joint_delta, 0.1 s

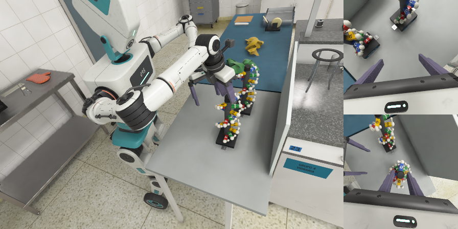R joints 114 23 -93 85 -75 81 18, 527 -33 279, 23 21 -95, 71 -70 2, 44. L joints 103 55 -105 129 -97 65 31, 405 145 110, 23 -23 -95, -70 -71 0, 128. Torso joints 383. Base. Camera 575 -639 780, -34 65 -68, 94 29 -20

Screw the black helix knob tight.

R497440498401534576398500 B500500500
